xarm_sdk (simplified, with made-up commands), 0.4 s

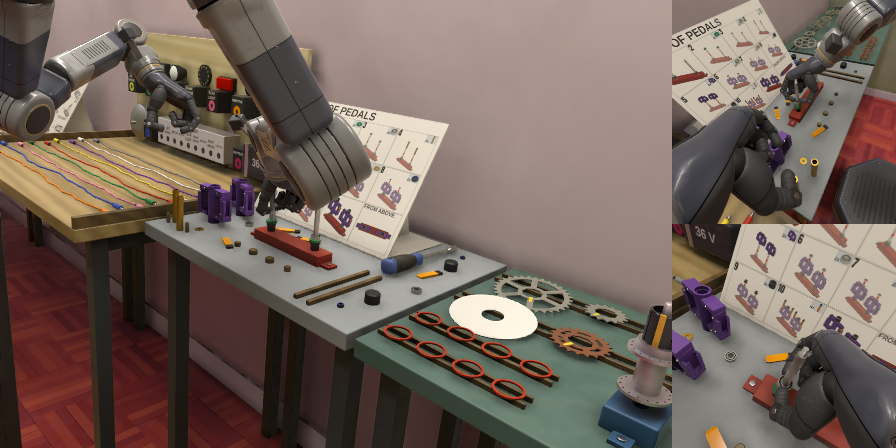R 464 57 57, -4 37 -93, 99 12 0, 6, tips 17 32 107, 19 61 108, 7 44 63, -10 43 56, -22 42 51. L 364 266 188, -31 -35 -88, -74 67 0, 18, tips 17 -24 106, 17 -70 108, 6 -43 75, -10 -40 66, -21 -39 60. Base. Camera -260 -757 390, 72 63 -30, 68 -73 9
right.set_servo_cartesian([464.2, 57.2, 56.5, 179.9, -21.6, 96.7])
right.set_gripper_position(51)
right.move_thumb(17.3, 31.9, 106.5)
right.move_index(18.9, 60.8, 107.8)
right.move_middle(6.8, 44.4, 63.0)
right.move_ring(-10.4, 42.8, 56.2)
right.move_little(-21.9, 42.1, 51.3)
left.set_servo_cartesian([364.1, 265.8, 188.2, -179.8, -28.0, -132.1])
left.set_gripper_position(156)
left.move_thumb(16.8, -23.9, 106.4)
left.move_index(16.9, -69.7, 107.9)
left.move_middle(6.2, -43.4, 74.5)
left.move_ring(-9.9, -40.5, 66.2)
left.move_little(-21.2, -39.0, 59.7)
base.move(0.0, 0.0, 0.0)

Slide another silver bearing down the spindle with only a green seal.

right.set_servo_cartesian([463.5, 57.3, 39.6, 179.8, -22.0, 96.7])
right.set_gripper_position(0)
right.move_thumb(17.2, 37.9, 103.1)
right.move_index(20.0, 52.3, 103.3)
right.move_middle(6.8, 44.5, 63.1)
right.move_ring(-10.7, 43.2, 56.0)
right.move_little(-21.4, 41.6, 51.6)
left.set_servo_cartesian([364.2, 266.0, 188.1, -179.9, -28.0, -132.1])
left.set_gripper_position(158)
left.move_thumb(16.7, -23.7, 106.5)
left.move_index(16.7, -69.8, 108.0)
left.move_middle(6.2, -43.4, 74.6)
left.move_ring(-10.0, -40.6, 66.5)
left.move_little(-20.9, -39.0, 59.8)
base.move(0.0, 0.1, 0.0)
